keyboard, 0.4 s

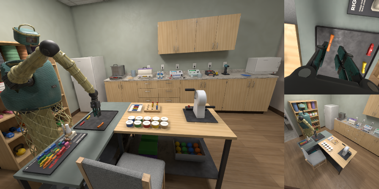R -498 575 1098, -1 100 -1, -94 0 34, 32. Base. Camera 712, -2 33 94, 100 6 0

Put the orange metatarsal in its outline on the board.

> d7 f66 w8
